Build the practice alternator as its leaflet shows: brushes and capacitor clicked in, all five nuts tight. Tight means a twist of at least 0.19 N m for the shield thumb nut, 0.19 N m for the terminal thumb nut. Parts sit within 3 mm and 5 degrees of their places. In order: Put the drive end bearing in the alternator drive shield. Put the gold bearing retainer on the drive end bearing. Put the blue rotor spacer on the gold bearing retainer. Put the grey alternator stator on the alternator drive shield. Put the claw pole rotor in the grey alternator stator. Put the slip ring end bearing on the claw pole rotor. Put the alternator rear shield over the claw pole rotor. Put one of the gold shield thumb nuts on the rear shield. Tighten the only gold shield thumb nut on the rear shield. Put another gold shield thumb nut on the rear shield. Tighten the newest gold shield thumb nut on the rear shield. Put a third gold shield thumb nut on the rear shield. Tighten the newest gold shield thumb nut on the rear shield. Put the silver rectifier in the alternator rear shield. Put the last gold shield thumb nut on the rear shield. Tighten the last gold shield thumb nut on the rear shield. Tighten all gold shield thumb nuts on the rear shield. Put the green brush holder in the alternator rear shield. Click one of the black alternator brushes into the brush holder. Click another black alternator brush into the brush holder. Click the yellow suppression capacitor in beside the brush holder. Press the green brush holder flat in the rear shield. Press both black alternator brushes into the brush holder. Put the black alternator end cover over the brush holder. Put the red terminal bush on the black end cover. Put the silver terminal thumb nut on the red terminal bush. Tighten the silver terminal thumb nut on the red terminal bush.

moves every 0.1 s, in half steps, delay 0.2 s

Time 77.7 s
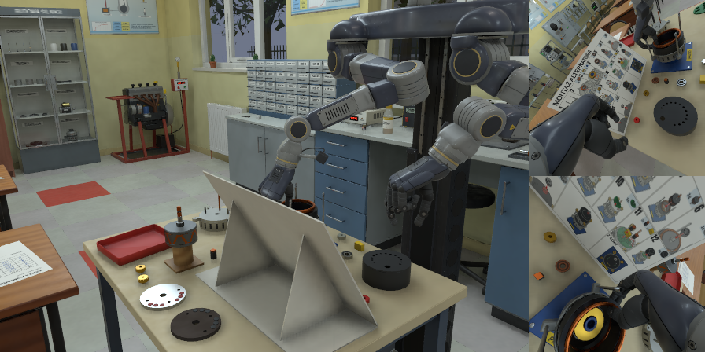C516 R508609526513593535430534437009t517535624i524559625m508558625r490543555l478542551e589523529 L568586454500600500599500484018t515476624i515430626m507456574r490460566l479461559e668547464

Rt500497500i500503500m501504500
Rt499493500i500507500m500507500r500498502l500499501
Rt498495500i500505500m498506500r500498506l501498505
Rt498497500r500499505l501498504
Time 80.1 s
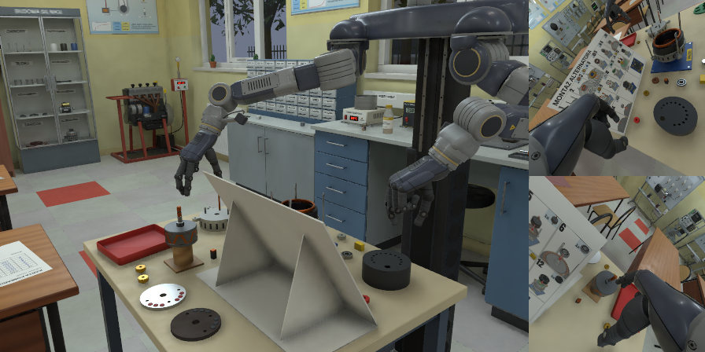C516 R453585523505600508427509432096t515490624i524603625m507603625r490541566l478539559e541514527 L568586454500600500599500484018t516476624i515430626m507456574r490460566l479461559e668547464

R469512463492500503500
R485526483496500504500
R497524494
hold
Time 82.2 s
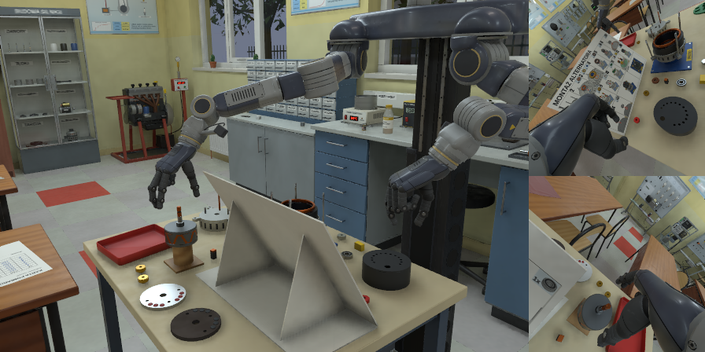C516 R441591509500600500427500432096t515490624i524603625m507603625r490541566l478539559e532520531 L568586454500600500599500484018t516476624i515430626m507456574r490460566l479461559e668547464

R502556502e489526511
R502550502e489526511
R502538504
R502524504
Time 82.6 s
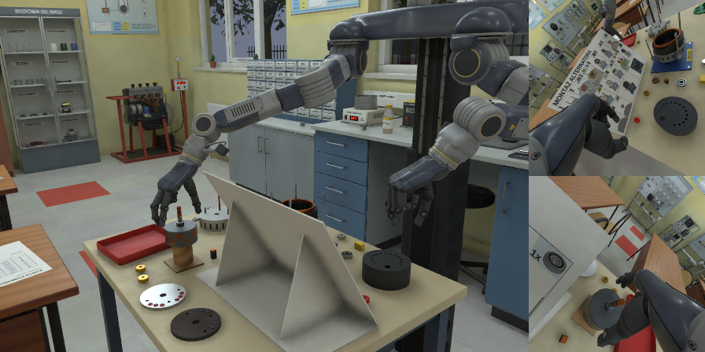C516 R441604509501600500427501432096t515490624i524603625m507603625r490541566l478539559e530527533 L568586454500600500599500484018t516476624i515430626m507456574r490460566l479461559e668547464

R502512502
hold
hold
Rt500507501i500494501m500496500
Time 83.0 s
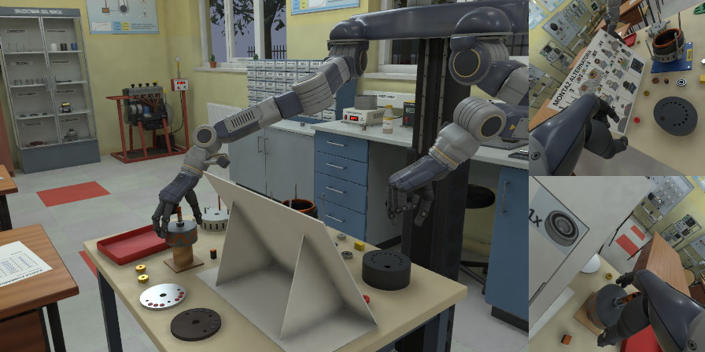C516 R442609509500600500427500432096t515490624i524603625m507603625r490541566l478539559e530529534 L568586454500600500599500484018t516476624i515430626m507456574r490460566l479461559e668547464

Rt500515501i500486501m500488500
Ri500487500m500488500
Rt500501500i500498500m500499500
Rt500512501i499497501m500498500r500500499l501500499
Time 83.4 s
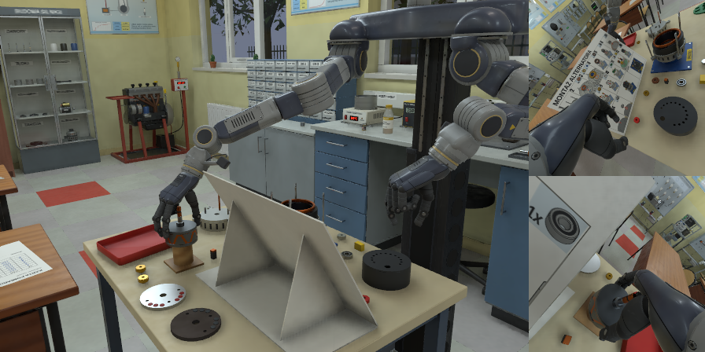C516 R442609509500600500427500432080t515500625i524594626m506595625r490541566l478539559e530529534 L568586454500600500599500484018t516476624i515430626m507456574r490460566l479461559e668547464

Rt501528500i499489502m500491500r500500497l501500497
Rt502538497i498482501m499483499
Rr500500497l501500497
Rt502537495i498479500m500481498r500500497l501500498
Rl500500498
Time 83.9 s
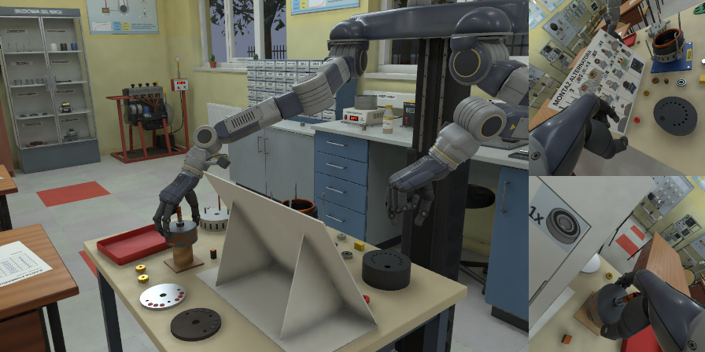C516 R442609509500600500427500432077t515503625i524595626m506594626r490540563l479539557e530529534 L569586454500600500599500484018t516476624i515430626m507456574r490460566l479461559e668547464

R500498502r500500497l500500498
R500496502l500500498
R500492502r500501497l500501498
R500484502
R500474502
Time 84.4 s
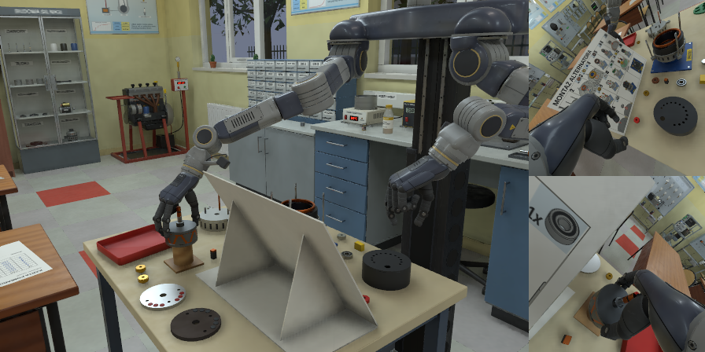C516 R442609509501600500427501432076t515503625i524594626m506593626r490540559l479540553e530529534 L568586454500600500599500484018t516476624i515430626m507456574r490460566l479461559e668547464

R500456502r500501498l500501498
R502438502498500502500
R504412502e505462488
R503402506t502538495r499502499e505452488
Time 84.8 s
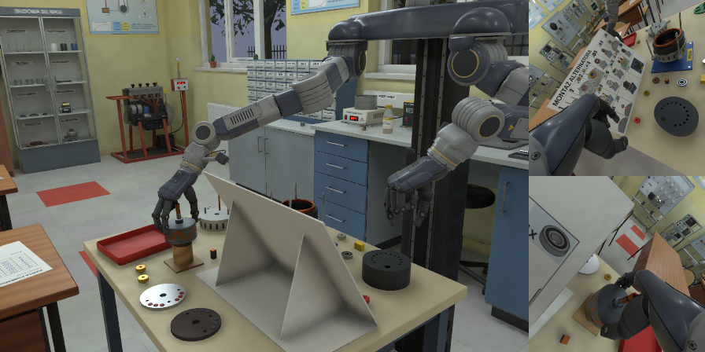C516 R441604509501600500427500432076t515503625i524593626m506593626r490542556l478541551e531526532 L568586454500600500599500484018t516476624i515430626m507456574r490460566l479461559e668547464

R507400513500498502500e505450488
R512408523500494500500e505452492 Le494502495
R517418536500488500500e502454496 Le494500495
R522430552500484500500e498456498
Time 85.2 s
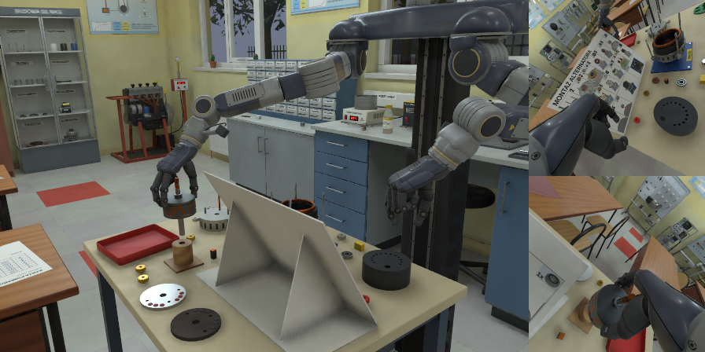C516 R442588511500600500427500431076t515503625i524593626m505593626r490543556l478541551e534519530 L568586454500600500599500484018t516476624i515430626m507456574r490460566l479461559e668547464

R530448567500480500500e494472501
R536464575498476500500e488480505
R537478582500474500500e481484508
R535482581500474500500e471486514
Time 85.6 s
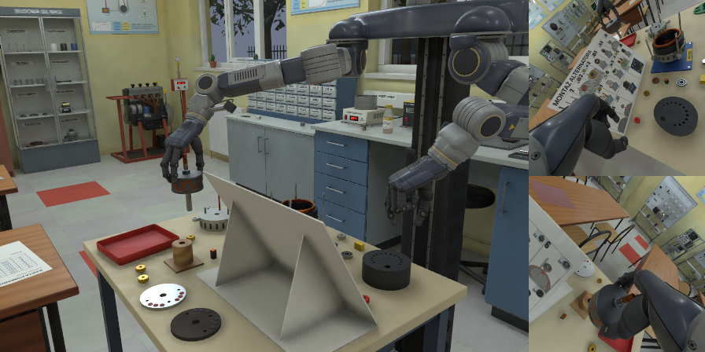C516 R448576524500600500439500421076t515503625i524593626m505593626r490543556l478541551e535510529 L568586454500600500599500484018t516476624i515430626m507456574r490460566l479461559e668547464

R539488582500472498500e471492514
R543488578500472498500e469498515
R550488577500470500500e471498516
R556486569500468500500e473498516
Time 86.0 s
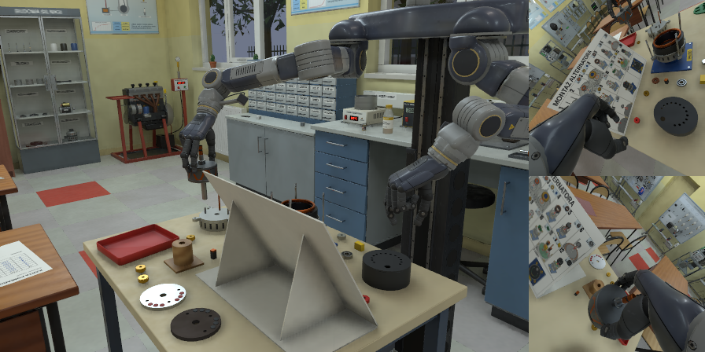C516 R455575539500600500454500411076t515503625i524593626m505593626r490543556l478541551e531508531 L568585454500600500599500484018t516476624i515430626m507456574r490460566l479461559e668547464

R567486556500464498500e487500507
R577486543500462498500e496506502
R584486523500462498500e513500493
R588486506500462500500e525484488 Le496498498
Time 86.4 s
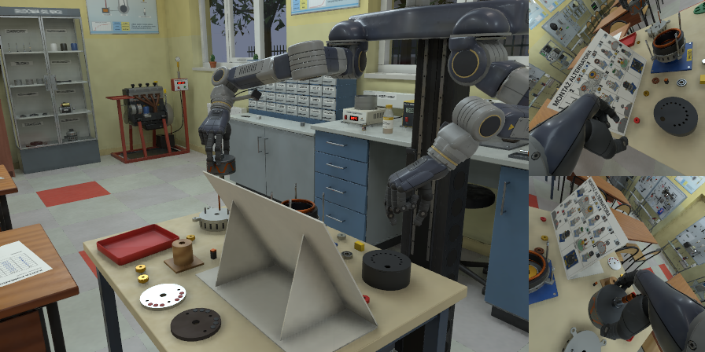C516 R468574553500600500477500403076t515503625i524593626m505593626r490543556l478541551e527508533 L568586454500600500599500484018t516476624i515430626m507456574r490460566l479461559e668547464

R589488488500464498500e535458487
R587486473500468498500e547442486
R585486465500470498500e560460483
R582488461500472498500e566484482
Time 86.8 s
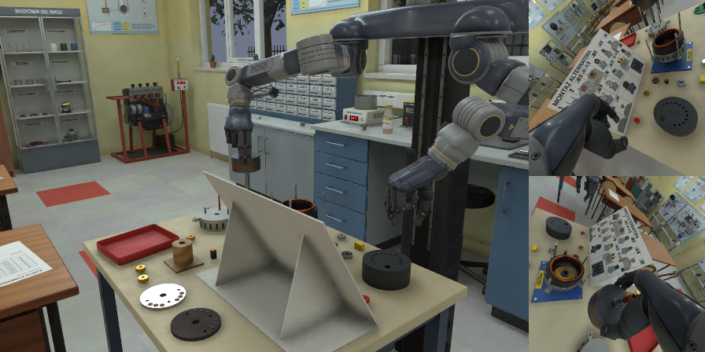C516 R485573553499600500504500400076t516503625i524593626m505593626r490543556l478541551e532505531 L568586454500600500599500484018t516476624i515430626m507456574r490460566l479461559e668547464

R578486459500474498500e572492482
R578488459500474498500e571490488
R576492462498474500500e573492490
R569496464498476500500t500538495i497480500m502482498e567492496
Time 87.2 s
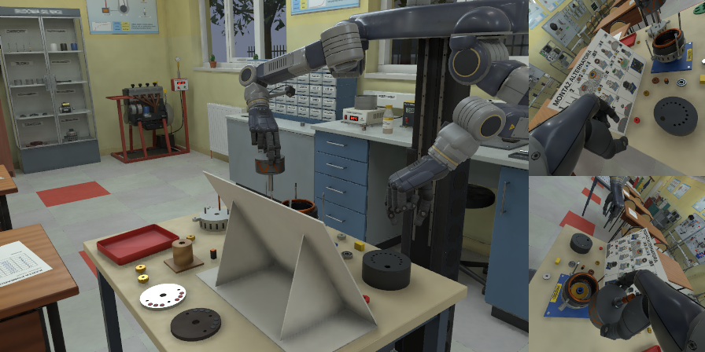C516 R503573544500600500525500403076t516503625i524593626m505593626r490543556l478541551e547500526 L568586454500600500599500484018t516476624i515430626m507456574r490460566l479461559e668547464

R557510471500482498500e554502497
R544526480500486500500e536506499
R527542488500490500500e516518497
R514548495t503538495i498481500m500482498e502526496
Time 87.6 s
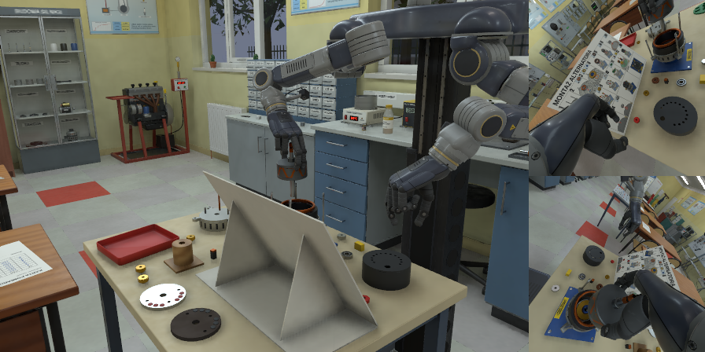C516 R516576536500600500540500408076t515503625i524593626m506594626r490543556l478541551e562499525 L569586454500600500599500484018t516476624i515430626m507456574r490460566l479461559e668547464

R506540501498498500500e494526497
R502526502e494516497
R502508504e494504499
hold
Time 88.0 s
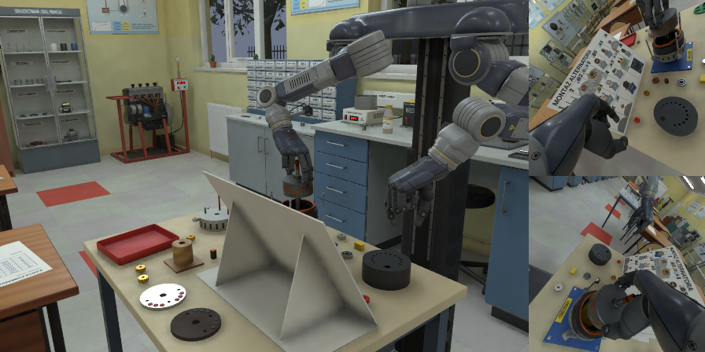C516 R519588534500600500543500410076t515503625i525594626m506594626r490543556l478541551e563506524 L568586454500600500599500484018t516476624i515430626m507456574r490460566l479461559e668547464

hold
R502488502
hold
hold
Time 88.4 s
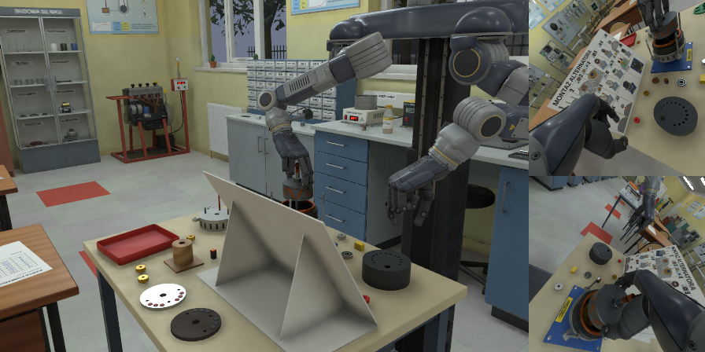C516 R519588534500600499543499410076t515503625i525594626m506594626r490543556l478541551e563506524 L568586454500600500599500484018t516476624i515430626m507456574r490460566l479461559e668547464

R502496504498500500500
R502502504496500502500
hold
R500492504
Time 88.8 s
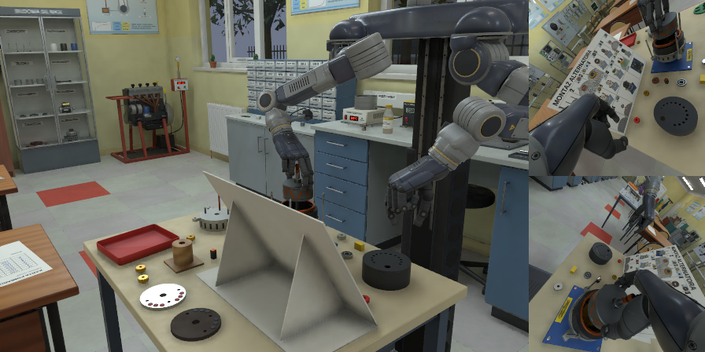C516 R519590534500600498543499410076t515503625i525594626m506594626r490543556l478541551e562507524 L568586454500600500599500484018t516476624i515430626m507456574r490460566l479461559e668547464

hold
hold
R502490504
R502494504
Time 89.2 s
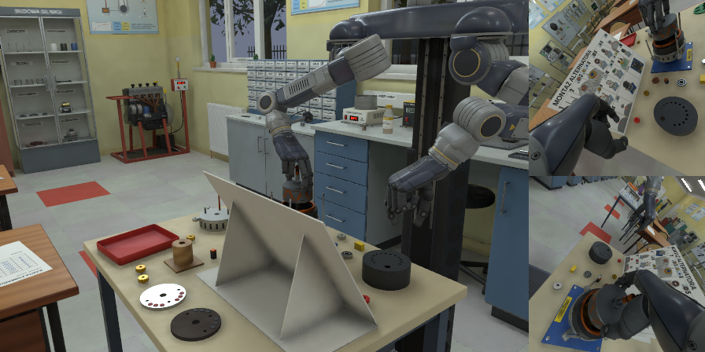C516 R519590534499600498543498410076t515503625i525594626m506594626r490543556l478541551e562508524 L568586454500600500599500484018t516476624i515430626m507456574r490460566l479461559e668547464

R504498504498500502500
R502500504
R502500504
R502500504
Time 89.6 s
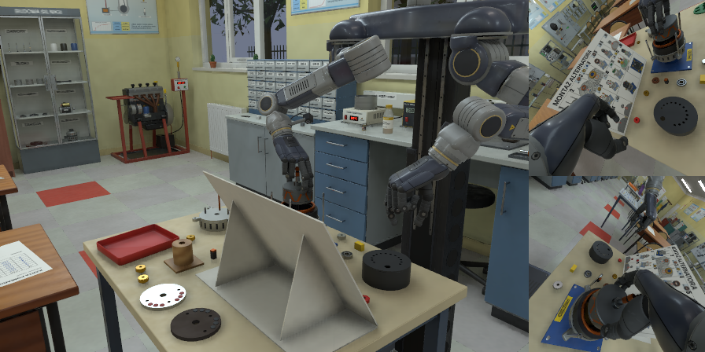C516 R519591534499600497543498410076t515503625i525594626m506593626r490543556l478541551e562508524 L568586454500600500599500484018t516476624i515430626m507456574r490460566l479461559e668547464

R502500502
R502500502
R502500502
R502500504
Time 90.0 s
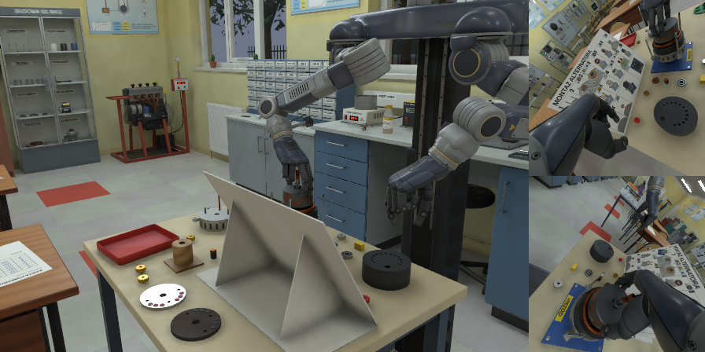C516 R519594534499600497543498410076t516503625i525594626m506593626r490543556l478541551e562510524 L568586454500600500599500484018t516476624i515430626m507456574r490460566l479461559e668547464

R502500504
R502500504
R502500502
R502500502
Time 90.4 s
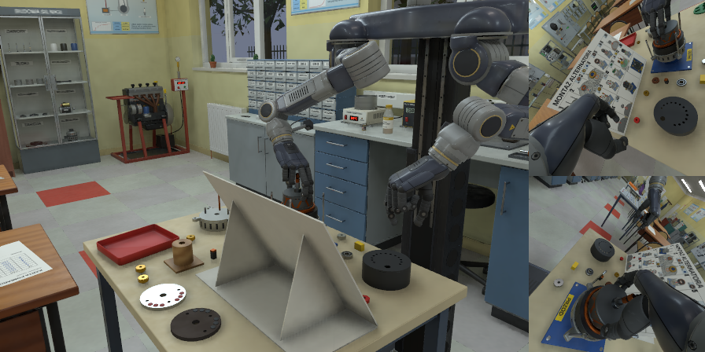C516 R519596534499600497543498410076t516503625i525594626m506593626r490543556l478541551e561512524 L568586454500600500599500484018t515476624i515430626m507456574r490460566l479461559e668547464

R502498502
R502498504
R502500504e496496500
R502500504e496496500
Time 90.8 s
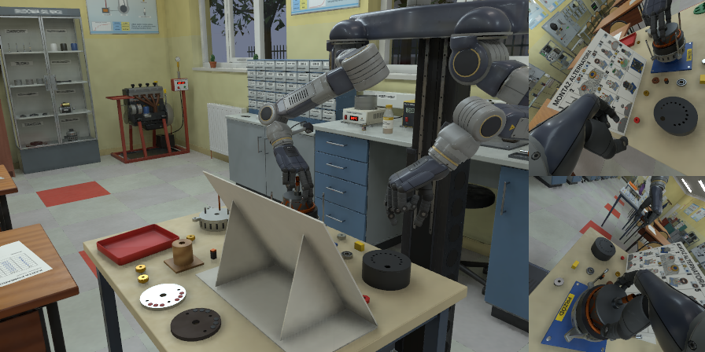C516 R519598534499600497543498410076t516503625i525594626m506593626r490543556l478541551e561513524 L568586454500600500599500484018t516476624i515430626m507456574r490460566l479461559e668547464

R502500502e498500500
R502500502e498500500
R502500502
hold
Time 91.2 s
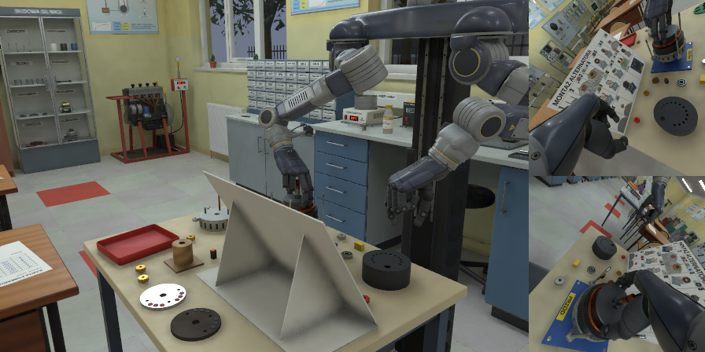C516 R519601534499600497543498410076t516503625i525594626m506593626r490543556l478541551e560514524 L568586454500600500599500484018t516476624i515430626m507456574r490460566l479461559e668547464

R502492504
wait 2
R500500502t500525499i499488501m500488499 L496508520500510500500t500506500i500494500
R500496502t500506500i500497500m500497500 L491518539500520500500
R500474504t500499500i500501500m500501500 L483530559500532500500
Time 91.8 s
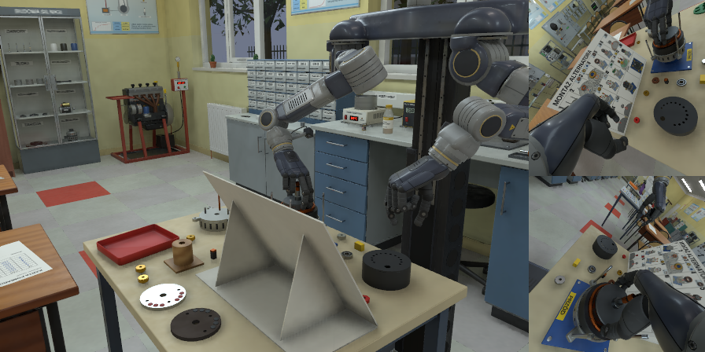C516 R519602534499600497543498410076t516503625i525593626m506593626r490543556l478541551e559515524 L568586454500600500599500484018t515476624i515430626m507456574r490460566l479461559e668547464

R497450506500502500500t500497500i499503500m500503500 L478540572500542500500
R489436515502506500500t500487500i499508500m500509500r500498504l500499504e500458500 L473546584500548500500t500501500
R478430526502514498500i499506500l500499503 L472548590500550502500
R460444543500524498500t500494499r500498507l501498505 L472550592500552502500
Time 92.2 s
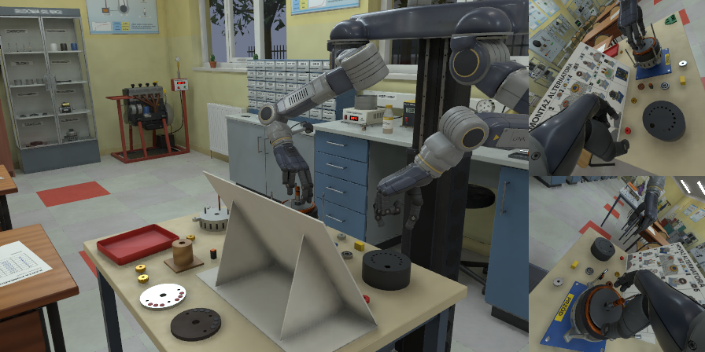C516 R518594535498600497542498409079t515501625i525595626m506595626r490543556l478541551e560509524 L564594468500600500591500458027t515482624i515424626m507456574r490460566l479461559e661551462

R443464559500534498500r500500504l501500503 L472550592500552500500e434518476
R432478568502540498500m501501500r500500504l500500503e421494513 L472548594500552500500e426516475
R428484570502542498500l500500503e416494519 L472548594500552500500
R430486570502540498500i500501499r500500502l500500502e420502523 L472548590500552500500
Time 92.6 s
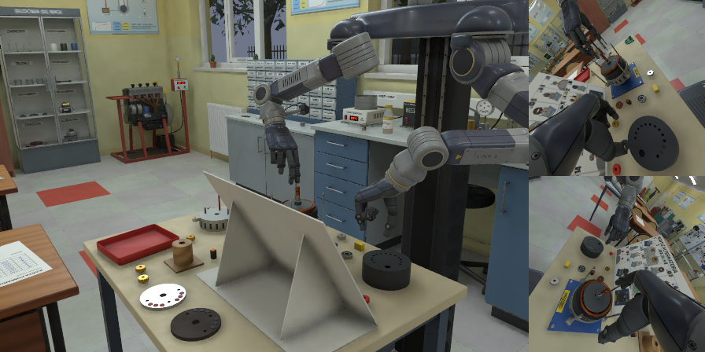C516 R511584543499600497527498404092t515494625i524600626m506600626r490541562l478540556e553506525 L559603484500600500571500430027t515482624i515424626m507456574r490460566l479461559e652554459

R436488567502538498500e427504526 L474548588500550500500
R449494554502532500500r500499501l501500501e444500523 L479544576500544502500
R462500541502522500500 L483538561500534502500
R478516524502514500500r500499501 L491540537500520502500
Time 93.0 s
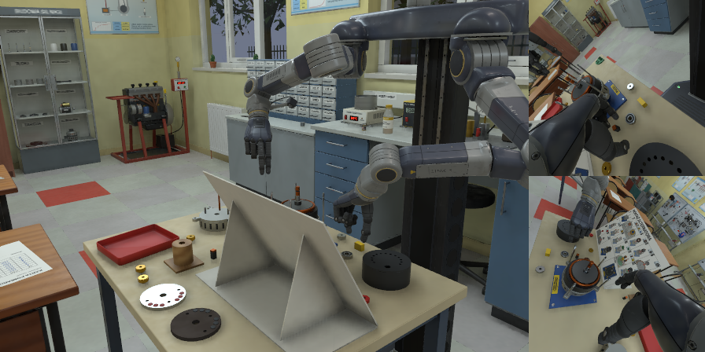C516 R495581557500600499497499400093t515493624i524600625m506601626r490541565l478540559e535506529 L553615504500600500539500408027t515482624i515424626m507456574r490460566l479461559e633559456

R491526511 L496538518500508500500
R500518504l500499500 L502522504500502500500
R502506500 L502506500
hold
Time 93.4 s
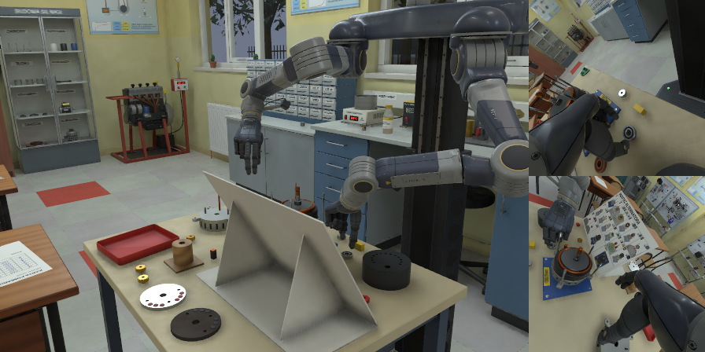C516 R489585563500600500485500401093t515493624i524601625m506601626r490540566l479540559e528508532 L550624513500600500522500402027t515482624i515424626m507456574r490460566l479461559e623562459

hold
hold
hold
hold
hold
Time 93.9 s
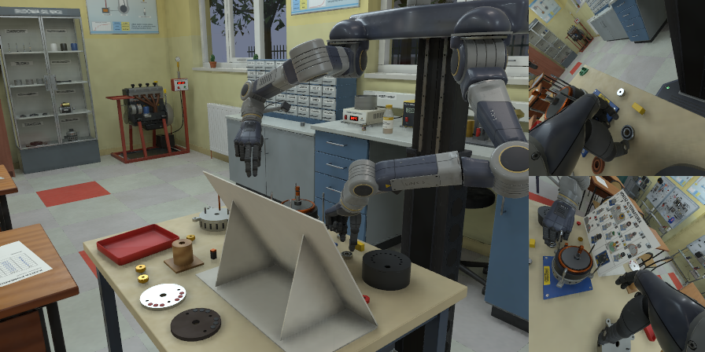C516 R489585563500600500485500401093t515493624i524601625m506601626r490540566l478539559e529508532 L550624513500600500522500402027t515482624i515424626m507456574r490460566l479461559e623562459

L502500500
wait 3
R494496522500506500500 L500518502
R484494541500512500500e466502519 L500534502502502500500
R477492562500516500500e447500534 L502536502
R474492572500518500500e442506539 L502526502500500500500t500496500i500505500
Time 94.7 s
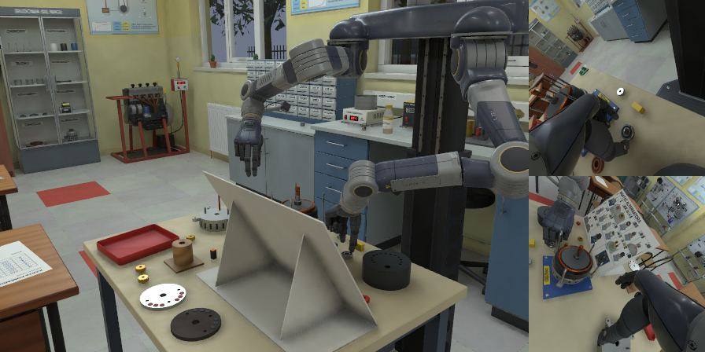C516 R489585564500600500483500401093t515493624i524601625m506601626r490540566l478539559e527509533 L550626513500600500522500402027t515482624i515424626m507456574r490460566l479461559e623563459

R476496566500516500500e449506538 L502514502t500492500i500508500
R481502553500514500500 L502500502t500495500i500505499m500500499
R489514533 L502478500t500491499i501510498m500500497r500500497l500499498
R497524516500504500500 L500452500t500489498i501512498l501500497
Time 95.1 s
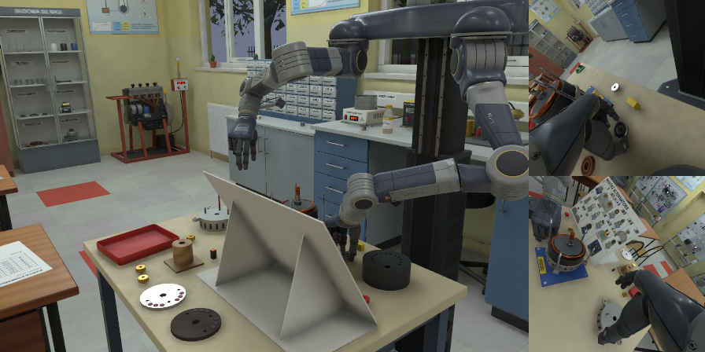C516 R483584578500600500471500404093t515493624i524601625m506601626r490540566l478539559e516509540 L550632513500600501521501402022t515479624i515427626m507456574r490460566l479461559e623565461

R500518504 L500426498i501509498m500500497r500500497l501499497
L502410498t499504501i499496501m500500503r500500502l500500502e495468469
L504400500t500502501i500498501m500500503e491464467
L502398504t500504502i499496502l500501503e486466473
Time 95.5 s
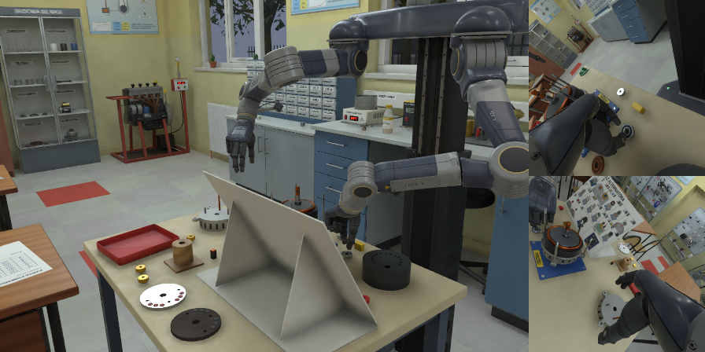C516 R481588582500600500467500406093t515493624i524601625m506601626r490540566l478539559e512513544 L550620513500600501522501402004t515467623i516440623m507456571r490460563l479460556e623560457

L493398507500496500500t500498500i500501500l500500501e478466476
L485402513500490500500t500501500i499499500e468468481
R502500502 L468412525500482500500e453472486
L449426538500472500500e438474495
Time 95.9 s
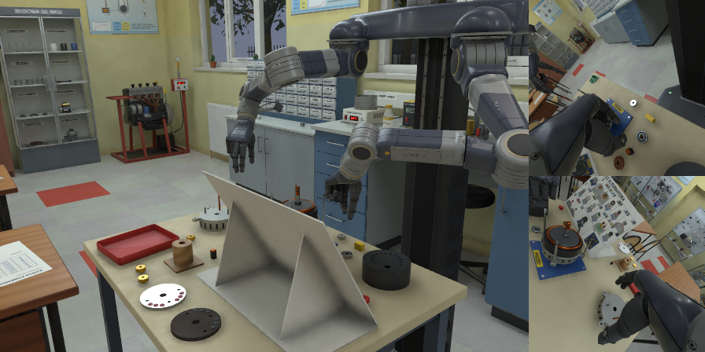C516 R482588582500600500467500406093t515493624i524601625m506601626r490540566l478539559e512513544 L549598513499600500524500403009t515471624i516436625m507456574r490460566l479461560e619553451

L434450548500464500500e425482506
L425470556502458500500e422488515
L421480557502458500500
L425486554500460500500
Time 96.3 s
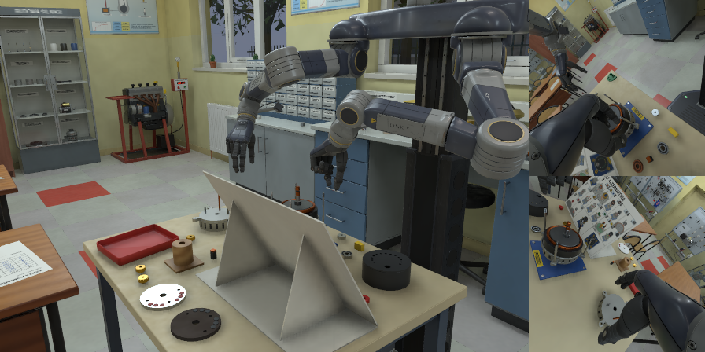C516 R482588582500600500467500406093t515493624i524601625m506601626r490540566l478539559e512513544 L537584522500600500545500411011t515472624i515435625m507456574r490460566l478461560e604548452

L440494543500466502500
L455502532500474502500
L474518518500484502500
L491528507500492502500
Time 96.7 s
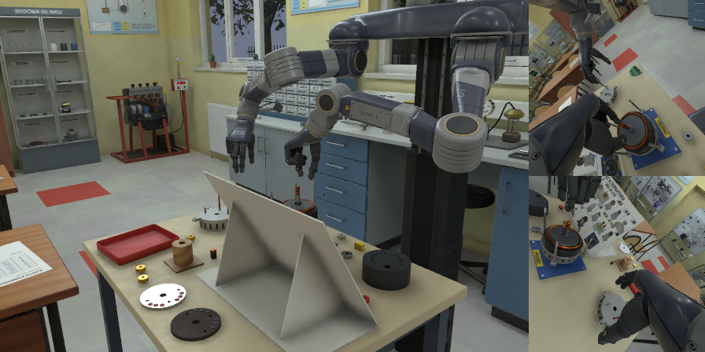C516 R481588583500600500467500406093t515493624i524601625m506601626r490540566l478539559e512513544 L523582532500600500565500424011t515472624i515435625m507456574r490460566l478461560e592547457

L500520502
hold
hold
hold
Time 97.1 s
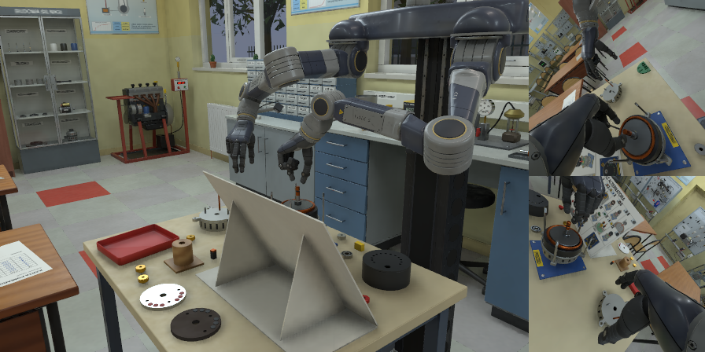C516 R481588583500600500467500406093t515493624i524601625m506601626r490540566l478539559e512513544 L519586534500600500571500430011t515472624i515435625m507456574r490460566l478461560e589549460

hold
hold
R504498498 L504500500
hold
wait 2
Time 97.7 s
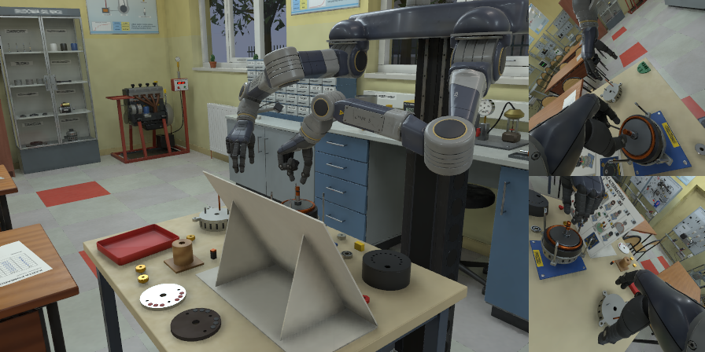C516 R482588582500600500467500406093t515493624i524601625m506601626r490540566l478539559e512513544 L519586534500600500571500430011t515472624i515435625m507456574r490460566l478461560e590549460

R502500500 L508484497500502500500e499486492
L515470491500506500500t500505500i500494500
L530478481500514500500t500511500i500489500
L549496468500524500500
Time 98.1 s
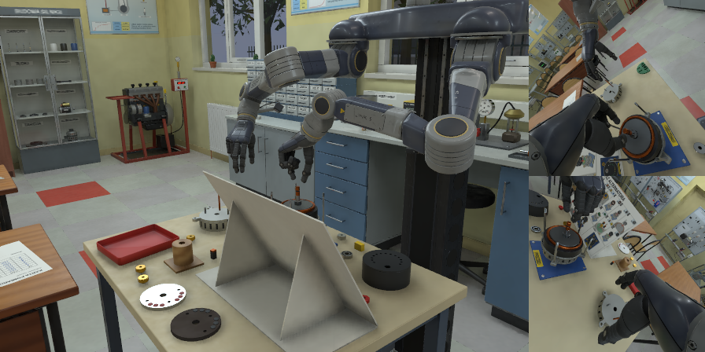C516 R482588582500600500467500406093t515493624i524601625m506601626r490540566l478539559e512513544 L520583533500600500570500428013t515473624i515434625m507456574r490460566l478461560e590547458

L570510456500534500500
L581516447500542500500
L585524443500544498500e580508477
L581536447500542498500e578508485
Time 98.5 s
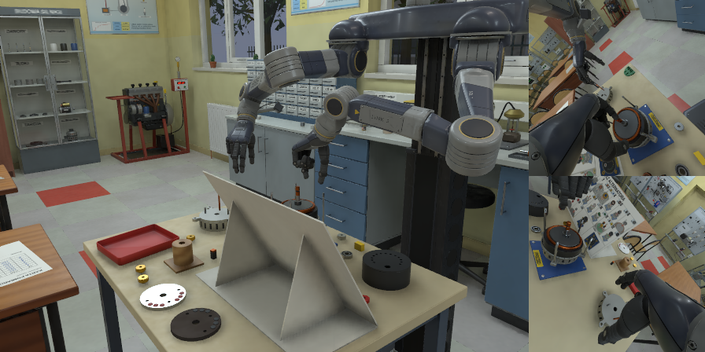C516 R482588582500600500467500406093t515493624i524601625m506601626r490540566l478539559e512513544 L531584526499600500554501416027t515482624i515424625m507456574r490460566l478461560e599548454

L568558456500536498500e569516496
L553580466500528498500e555524509
L532596481500518498500e537532517
L517602491e520534522
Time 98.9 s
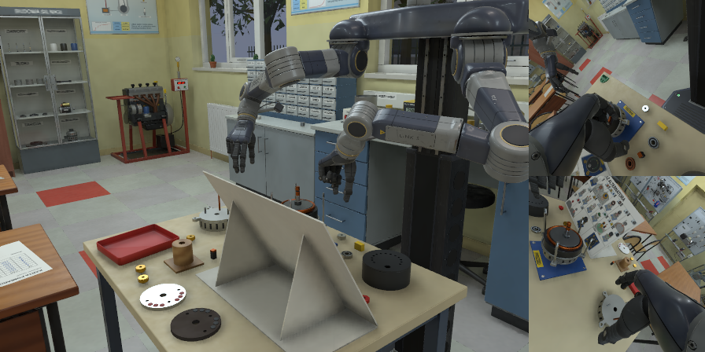C516 R482588582500600500467500406093t515493624i524601625m506601626r490540566l478539559e512513544 L547594515499600501528501404028t515483624i515424625m507456574r490460566l478461560e616551451

L506600497498504500500e512532523
L502592500e506530525
L502572502e502524520
L504550502e501516514
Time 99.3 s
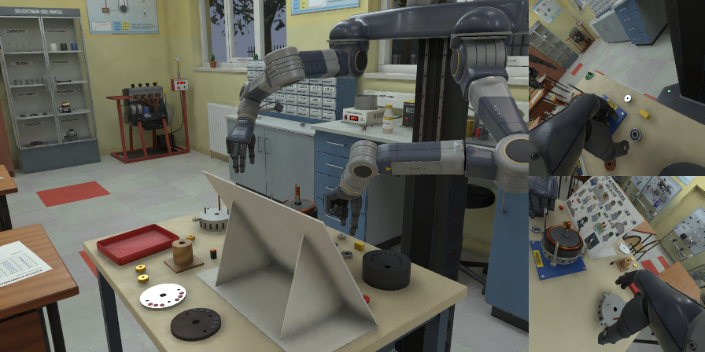C516 R482588582500600500467500406093t515493624i524601625m506601626r490540566l478539559e512513544 L550616513500600501522501402028t515483624i515424625m507456574r490460566l478461560e623558455

L502524500
hold
hold
hold
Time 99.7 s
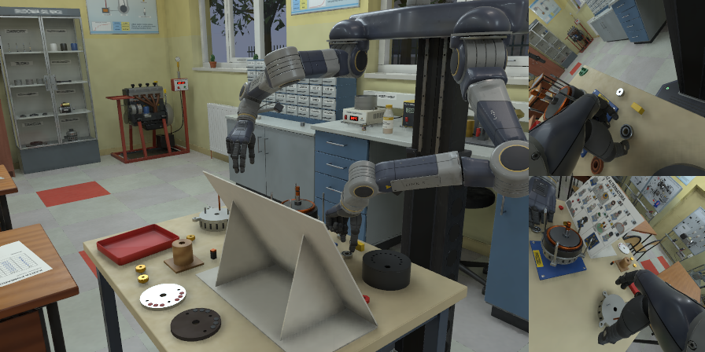C516 R482588582500600500467500406093t515493624i524601625m506601626r490540566l478539559e512513544 L550625513500600500522500402028t515483624i515424625m507456574r490460566l478461560e623562459

hold
L500514502
L500528504
L502530504
L502524504
L502518502
